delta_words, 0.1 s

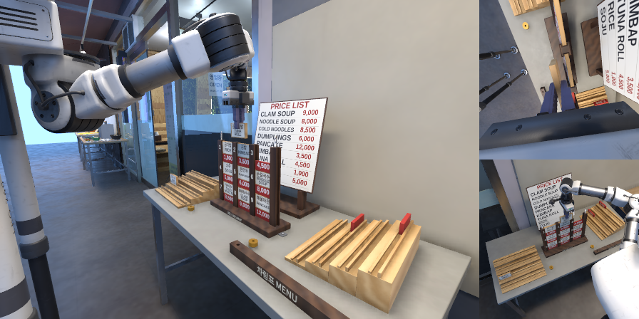R -3 28 839, 0 100 1, 80 -1 60, 9. Base. Camera 391, 0 18 98, 100 1 0

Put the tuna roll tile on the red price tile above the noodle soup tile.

R right 48 up 29 near 39 tipaway 0 close 9 B500500500
